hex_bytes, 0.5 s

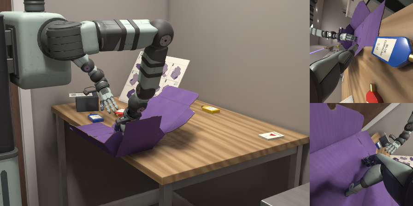R -122 535 1486, 3 100 6, -59 -3 81, 81, tips 12 -13 102, 18 89 104, 3 88 104, -10 90 102. L -200 512 1807, 38 92 -4, -21 13 97, 23, tips 47 -87 62, 22 -118 85, 3 -129 86, -15 -122 82. Base. Camera 1307, 0 25 97, 100 -1 0

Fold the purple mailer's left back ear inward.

8007FC8008008008000008068127FE8008008007FD80E80A8008008007477A1AE381B7C782DB4E800800800800800800800800800800800800800800800
